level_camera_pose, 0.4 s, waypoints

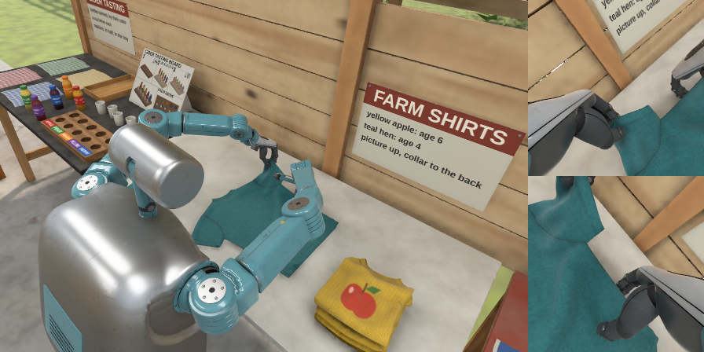R 176 881 996, -9 99 -14, 52 17 83, 59, tips 15 10 124, 21 84 125, 4 84 125. L 56 794 1137, 14 99 -6, -77 7 -64, 0, tips 16 -43 122, 21 -56 125, 4 -53 123. Base. Camera 906, 3 60 80, 100 -4 0
R544720499491599486552517583059t500500500i500500500m500500500 L514698534514599494423507436000t500500500i500500500m500500500 B500500500

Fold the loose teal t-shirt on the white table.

R542720496488598482555522581060i500499500m500499500 Lt501487495i499511496m500502499
